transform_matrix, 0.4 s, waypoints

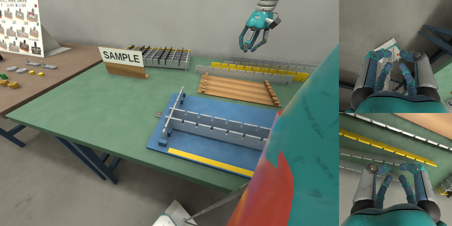R 310 -702 108, 4 -9 -100, 100 3 3, 26, tips 0 -20 123, 20 0 123, 0 20 123, -20 0 123. L 380 374 165, 0 0 -100, 97 24 0, 27, tips 0 20 123, 20 0 123, 0 -20 123, -20 0 123. Base. Head -44 44. Camera 135 -57 270, 52 -50 -69, -70 -72 0
right matrix: -0.023 0.999 0.035 0.310 0.996 0.026 -0.089 -0.702 -0.089 0.033 -0.995 0.108; gripper: 0.026; thumb: 0.000 -0.020 0.123; index: 0.020 0.000 0.123; middle: 0.000 0.020 0.123; ring: -0.020 0.000 0.123
left matrix: -0.240 0.971 -0.001 0.380 0.971 0.240 -0.003 0.374 -0.003 -0.002 -1.000 0.165; gripper: 0.027; thumb: 0.000 0.020 0.123; index: 0.020 0.000 0.123; middle: 0.000 -0.020 0.123; ring: -0.020 0.000 0.123
base: 0.000 0.000 0.000
head: -0.769 0.767

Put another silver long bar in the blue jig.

right matrix: 0.260 0.962 0.082 0.215 0.952 -0.241 -0.188 -0.838 -0.161 0.127 -0.979 0.081; thumb: 0.000 -0.020 0.122
left matrix: -0.240 0.971 0.000 0.380 0.971 0.240 -0.003 0.374 -0.003 -0.001 -1.000 0.165; gripper: 0.028; thumb: 0.000 0.021 0.123; ring: -0.020 0.000 0.124
